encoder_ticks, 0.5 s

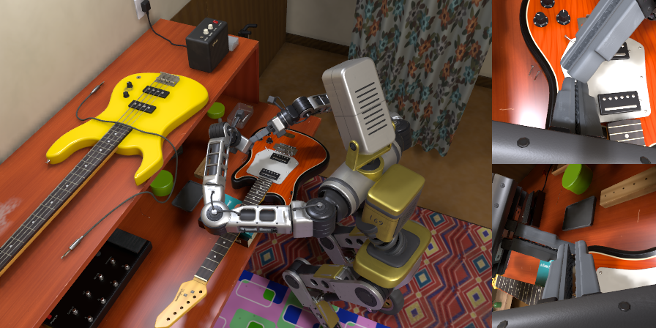R joints 71 37 -65 118 -117 48 -116, 459 39 177, 44 78 -45, 49 -62 -61, 6. L joints 85 42 -70 97 -69 75 -37, 459 65 165, 0 -63 -77, -100 3 -2, 2. Torso joints 220. Base. Camera -360 962 1368, 47 -50 -73, -75 -66 -3
2852,2465,1312,3396,713,2596,725,6,3019,2529,1253,3156,1267,2900,1623,2,220,0,0,2048

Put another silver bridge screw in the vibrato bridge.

2852,2465,1312,3396,713,2596,725,0,3019,2528,1253,3154,1269,2902,1623,14,220,0,0,2048
